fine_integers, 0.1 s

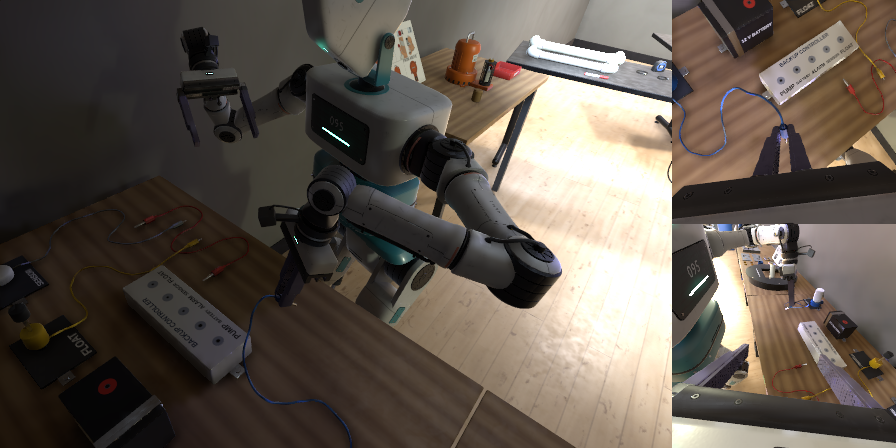R 335 -175 289, 15 80 -58, 99 -17 3, 128. L 427 219 161, 21 -19 -96, -25 -96 13, 14. Base. Camera 701 661 762, -51 -58 -63, -79 61 7
33494,-17534,28875,-18052,-15439,-9549,12800,42687,21940,16134,29361,-3506,3534,1428,0,0,0

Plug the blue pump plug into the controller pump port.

33505,-17560,28905,-18053,-15434,-9549,12800,45341,20710,16578,28675,-4366,5760,0,-2,0,2
